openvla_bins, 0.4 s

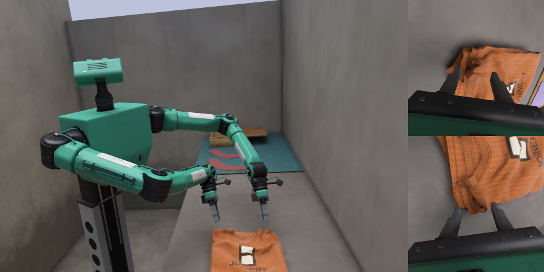R 58 366 1302, 25 95 -20, -13 -18 -98, 56. L 268 357 1275, 14 97 -19, -12 -18 -98, 57. Base. Camera 840, -8 -96 -28

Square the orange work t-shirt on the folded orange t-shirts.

130 147 120 153 127 127 140 128 143 117 154 127 125 138 128 128 128
